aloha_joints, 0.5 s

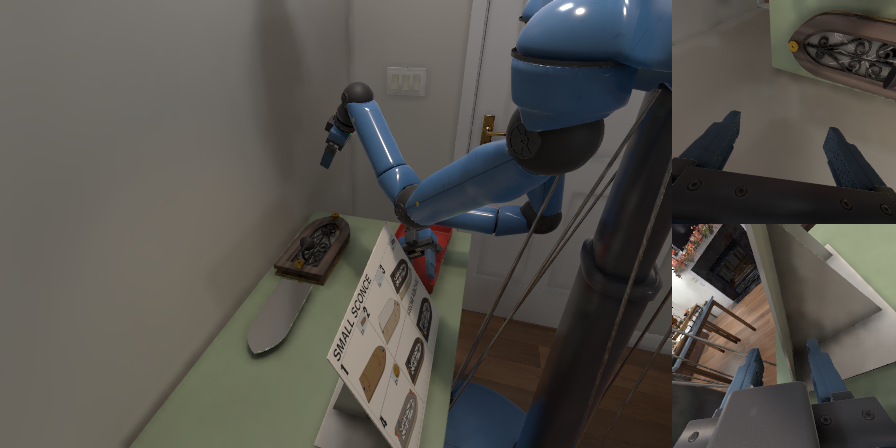R joints -2 -16 107 71 -103 -62, 274 -3 115, -25 91 -32, 86 6 -50, 51. L joints -41 42 88 -3 -95 39, 587 -215 331, 47 -34 -82, 10 94 -34, 94. Torso joints 735. Base. Camera 145 800 766, 34 -78 -53, -92 -38 -4
[-0.720, 0.737, 1.541, -0.051, -1.662, 0.684, 1.00, -0.036, -0.287, 1.873, 1.234, -1.799, -1.075, 0.55, 0.735, 0.000, 0.000, 0.000]

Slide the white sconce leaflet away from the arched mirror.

[-0.720, 0.737, 1.541, -0.051, -1.662, 0.684, 1.00, -0.153, -0.298, 1.867, 1.237, -1.676, -1.050, 0.55, 0.735, 0.000, 0.000, 0.000]
